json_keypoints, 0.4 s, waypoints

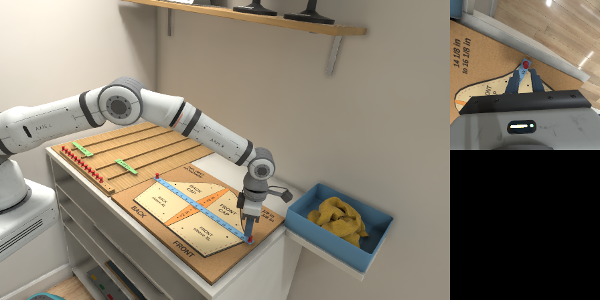R 325 -663 66, 0 0 -100, -98 -18 0, 24. Base. Camera -355 -787 665, 85 28 -45, 36 -93 10
{"arm": {"points": [325.0, -662.9, 185.7, 346.5, -659.2, 65.7, 303.5, -667.0, 65.7]}, "base": [0.0, 0.0, 0.000]}

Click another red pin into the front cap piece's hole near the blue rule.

{"arm": {"points": [332.6, -517.0, 193.5, 354.0, -513.0, 73.5, 311.0, -520.8, 73.6]}, "base": [-0.1, 0.0, 0.000]}
